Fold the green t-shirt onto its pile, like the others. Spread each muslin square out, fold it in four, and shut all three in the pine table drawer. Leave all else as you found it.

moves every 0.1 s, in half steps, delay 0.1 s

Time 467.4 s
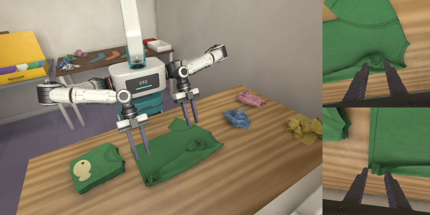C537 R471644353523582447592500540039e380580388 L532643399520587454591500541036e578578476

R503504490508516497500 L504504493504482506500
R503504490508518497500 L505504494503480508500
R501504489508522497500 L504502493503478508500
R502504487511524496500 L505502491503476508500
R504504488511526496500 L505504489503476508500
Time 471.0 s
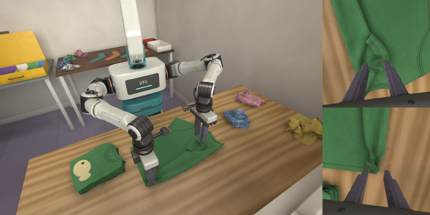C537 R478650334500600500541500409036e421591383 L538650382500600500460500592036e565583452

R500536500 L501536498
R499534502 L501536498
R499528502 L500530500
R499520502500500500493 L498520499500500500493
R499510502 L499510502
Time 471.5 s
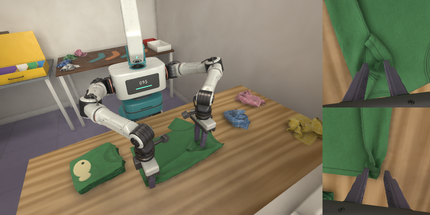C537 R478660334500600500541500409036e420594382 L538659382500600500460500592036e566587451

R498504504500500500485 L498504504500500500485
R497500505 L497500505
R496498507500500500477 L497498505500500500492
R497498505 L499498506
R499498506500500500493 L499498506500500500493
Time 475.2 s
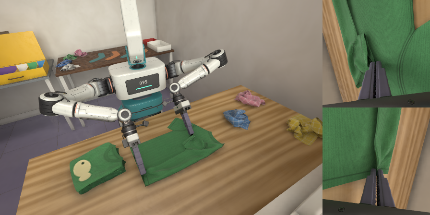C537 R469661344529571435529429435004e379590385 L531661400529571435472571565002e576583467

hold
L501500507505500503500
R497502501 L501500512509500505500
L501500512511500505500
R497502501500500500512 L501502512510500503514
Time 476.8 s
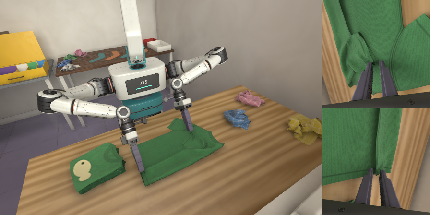C537 R467660348527575439531434432016e378587386 L530660406523582447467558575016e578580473

R487484529519500507506 L486484527519508503506
R486482531520500510500 L488480528521512502500
R486478533521500511500 L486476529521516502500e497480519
R485478535522500509500 L485476530521516502500
R485476535524500510504 L482476531523516503504
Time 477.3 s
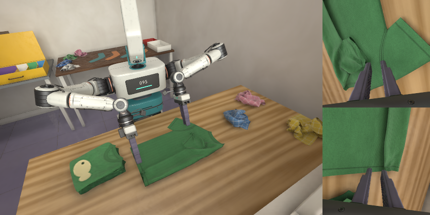C537 R463655357520586454535449421022e376583388 L526654414516590461475542587022e578576477

R485482539525500513500 L481480533525518504500
R486486540523500512500 L481486533523518503500
R484494541524500510500 L480494535521518502500
R483500543522500509504e505492503 L479500537521518504504
R483504543521500511500e505490503 L479502537520518505500
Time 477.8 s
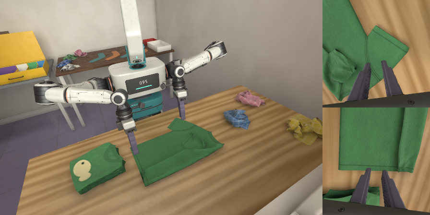C537 R459651368512596475539472412030e376580389 L521651423509597479490522597030e577574478

R483502543520498510500 L481504537518516505500
R482504540518498509500 L480506535516516504500
R483506538518498509503 L481506533515516505503e499500497
R487504534516498508500 L482506531513512505500
R487504529514500507500 L484506528512510504500
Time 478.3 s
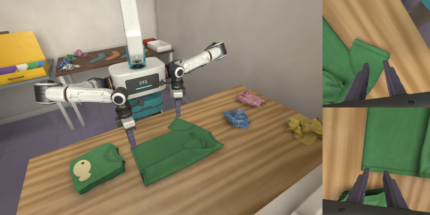C537 R454652379503600492542491410033e377579389 L516652432502600493504507600033e577575477

R489506526512500504500 L486506522510510503500
R492504521510498503500 L491506518508508502500
R494502512 L495504511
L497502505502502501500
hold
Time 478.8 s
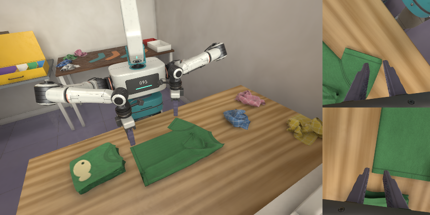C537 R452653384500600500543500410033e377580389 L513653437500600500511500599033e577576475

L500500500
L501500498500498500500
R501504498 L501504498500494500500
R501510498 L501508498500490500500
R501516498 L501514498500484500500
R501518498 L504520497500478500500
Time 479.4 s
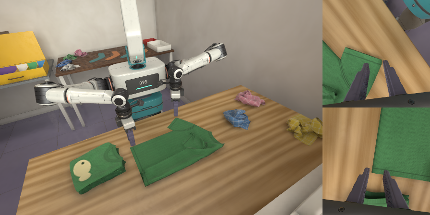C537 R452654384500600500543500410033e377580389 L513654437500600500507500600033e577576475

R501522498 L504524497500472500500
R500526496 L504524497500468500500
R500526496 L504526496500468500500
R500526496500500500497 L504526497500470500497e497500496
R499524497 L504524497500472500500e497498496
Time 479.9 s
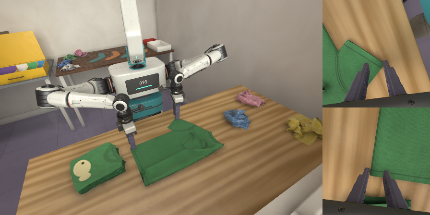C537 R452660383500600500543500410033e378583387 L514660436500600500481500598033e577578474

R501520498 L502520496498474499500
R501516498 L502516496498480499500
R501512498 L503510499500486500500
L503504499
hold
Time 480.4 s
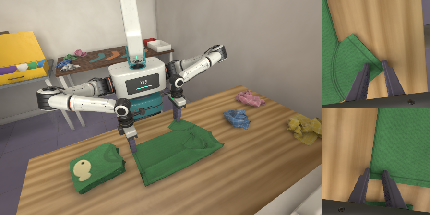C537 R453665382500600500543500410029e378585386 L514665436500600500460500592030e577578472

hold
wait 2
R499504497502500501497 L501504498500500500496
R500504496502500501492 L502504496500500500492
R503506495 L503504495
R503506495500500500490 L503504495500500500494
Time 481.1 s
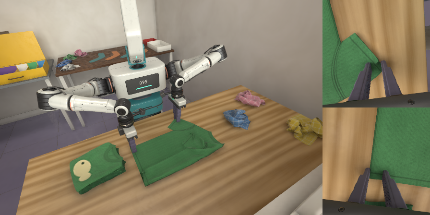C537 R453665382500600500543500410029e379585386 L515665435500600500459500591022e577578473

R501504494 L504504493
R500504496502502501493 L504504496500502500496
L504504496
R502506496500500500493 L503504495500500500493
R502506492500500500494 L504504493500500500493
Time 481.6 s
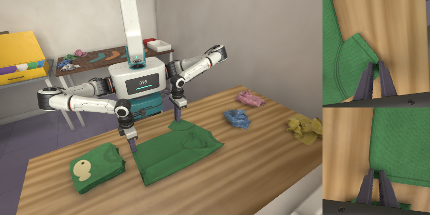C537 R453665381500600500543500409005e379585386 L515665434500600500460500591006e577578473

R502504492502500501495 L504504493501500498495
L504504493
R502506496
hold
hold
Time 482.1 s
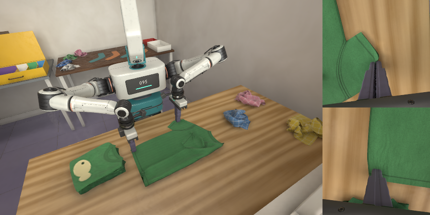C537 R454665380500600500543500410000e380585386 L515665433500600500459500591002e577578472

hold
R500498500e501492503
R500490500500500500520
R501488498 L503504499
R501488498500500500540
R502492496500500500540 L503504499500502500500
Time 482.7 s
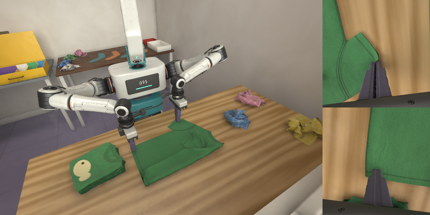C537 R454663380500600500543500410000e380584386 L516665433500600500459500591002e577578472

R502498496500500500535
hold
hold
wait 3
R502504501
R502506501
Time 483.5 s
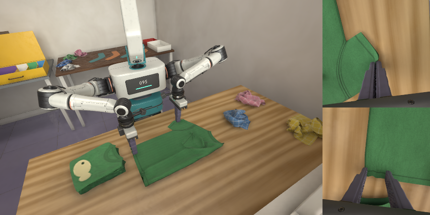C537 R454662379500600500543500410042e380584386 L516665433500600500459500591002e577578472

R500510500
R499512502
R499512502
R502508501
R500506500
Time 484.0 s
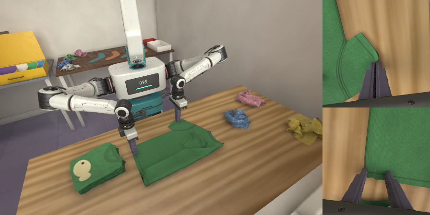C537 R454665379500600500543500410042e380585386 L516665433500600500459500591002e577578472

hold
R500504500
hold
R500504500500500500495
R501504498
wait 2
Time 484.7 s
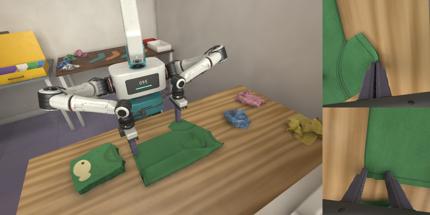C537 R454665379500600499543499410042e380585386 L516665433500600500459500591002e577578472

hold
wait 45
R500504500502500501495
R501504498
hold
hold
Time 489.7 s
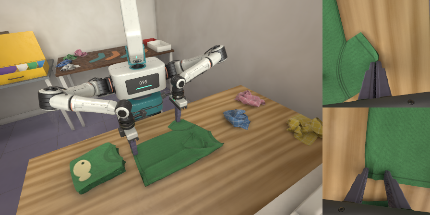C537 R454665379500600500543500409033e380585386 L516665433500600500459500591002e577578472

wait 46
R500504500500500500495
R501504498
hold
hold
hold
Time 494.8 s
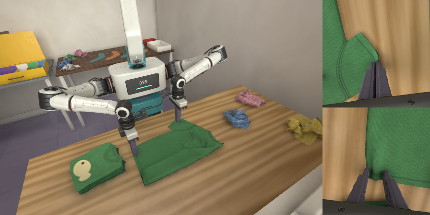C537 R454665379500600499542499409028e380585386 L516665433500600500459500591002e577578472

hold
R500504500502500501495
hold
R499504497
R499504497500498500495
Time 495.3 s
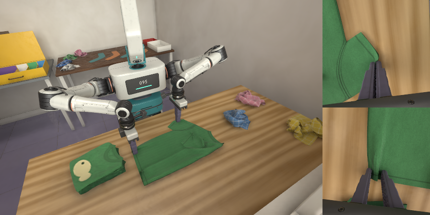C537 R454665379500600500542500409023e381585386 L516665433500600500459500591002e577578472

hold
R501504498
R501504498502502501495
hold
R499504497500500500493
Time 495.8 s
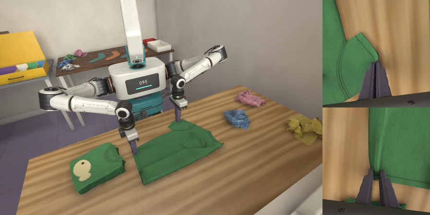C537 R455665378500600500543500410014e381585385 L516665433500600500459500591002e577578472

R500504496500500500493
hold
hold
R501504498
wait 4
R499502497502500501500 L502496496
R500500496504500502500 L503488495502500501500
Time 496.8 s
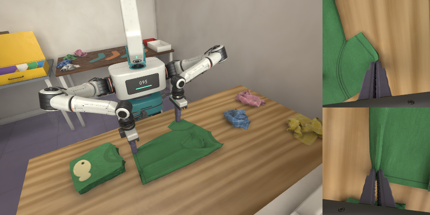C537 R455665378500600500543500410005e381585385 L516665433500600500459500591002e577578472

R502498496504500502500 L504482493
R501496498504500502500 L505476491502500501500
R501494498505500503500 L505474489502502501500
R502494496505500503500 L506472488504500502500
R502492496505500503500 L508470484504500502500
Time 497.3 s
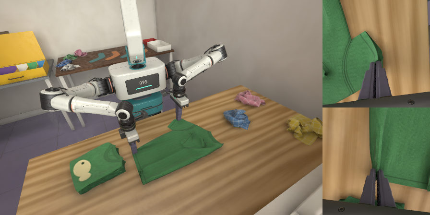C537 R455664377498600504543504410005e383585385 L517660431499600501460498592002e577577473

R502490496505500503500 L508470479
R503490495507500504500 L510468476504500500500e491486495
R503492495507500504500 L512466472
R503492495507500504500 L515466470504500502500
R504490493508500502500 L516468468
